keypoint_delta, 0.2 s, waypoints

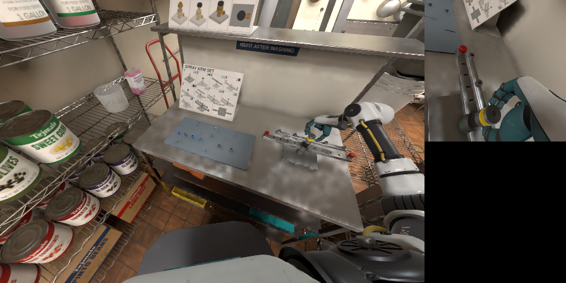R 481 496 466, 1 100 -1, -42 1 91, 36, tips 15 21 124, 23 73 125, 6 72 125, -10 39 66, -21 39 59. Base. Camera 1525, 0 75 66, 100 0 0

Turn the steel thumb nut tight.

R500500500514500515487500485t500499500m500500500r500500500l501500500 B500500500
